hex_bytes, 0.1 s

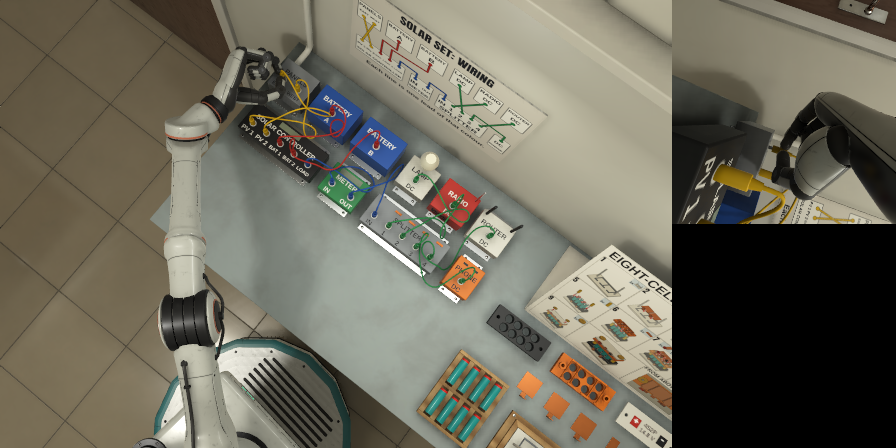R -109 1316 575, 91 34 21, -21 -4 98, 0, tips 25 53 154, 26 77 156, 10 64 89, -14 61 79, -31 59 72. Base. Camera 1404, 1 99 16, 100 -1 0

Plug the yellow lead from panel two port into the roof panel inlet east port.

81A7F88097F581481FFFB80281B7F18007F27F08008008008008007F4800800800800800800
